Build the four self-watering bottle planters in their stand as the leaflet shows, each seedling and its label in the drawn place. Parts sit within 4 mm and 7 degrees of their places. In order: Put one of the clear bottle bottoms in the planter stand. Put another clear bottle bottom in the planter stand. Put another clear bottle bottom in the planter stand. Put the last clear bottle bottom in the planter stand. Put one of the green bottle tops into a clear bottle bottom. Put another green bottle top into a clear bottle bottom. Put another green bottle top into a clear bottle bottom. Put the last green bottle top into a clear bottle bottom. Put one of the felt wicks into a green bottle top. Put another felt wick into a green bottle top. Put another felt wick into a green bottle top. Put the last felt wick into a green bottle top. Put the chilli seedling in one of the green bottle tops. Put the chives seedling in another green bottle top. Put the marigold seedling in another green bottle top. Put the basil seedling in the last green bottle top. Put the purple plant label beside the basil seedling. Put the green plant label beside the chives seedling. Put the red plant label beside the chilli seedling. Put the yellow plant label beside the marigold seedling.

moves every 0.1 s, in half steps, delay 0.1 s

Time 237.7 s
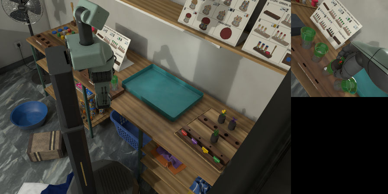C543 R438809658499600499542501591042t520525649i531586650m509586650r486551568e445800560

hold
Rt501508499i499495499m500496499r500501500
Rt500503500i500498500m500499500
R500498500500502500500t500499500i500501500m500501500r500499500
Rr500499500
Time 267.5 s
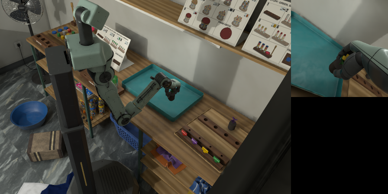C543 R557810598507600506571490569041t518525648i531585650m508586650r486552568e474806532

R401484540500490503500
R399484541500490503500
R399482541500488503500
R401482540501488501500
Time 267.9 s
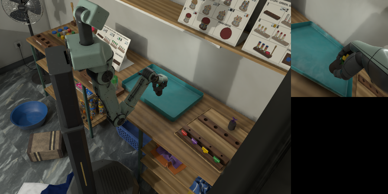C543 R534807606506600506566491574041t518525648i531585650m508586650r486552568e467808531

R402482541501490501500
R401482543499490501500
R401482543499488501500
R403480543501488501500t501510498
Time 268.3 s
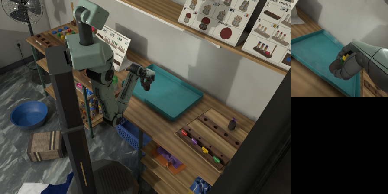C543 R512802615506600507560491580041t518525648i531585650m508586650r486552568e462808532

R403478543501490501500
R403478543500490503500
R402478544500488503500
R403478546500488503500
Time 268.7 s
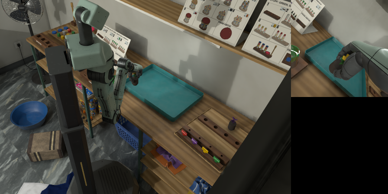C543 R491798625506600507554491584041t518525648i531585650m508586650r486552568e459807538

R405478544500490503500
R406478546501490501500
R405484547501488501500
R406494546500488503500
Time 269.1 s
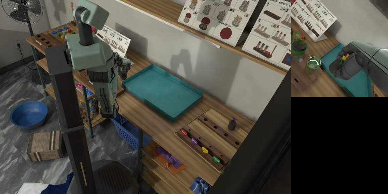C543 R469793634505600508547491588041t518525648i531585650m508586650r486552568e454805548

R431512534
R460528521501496501500
R483524508
R496510501
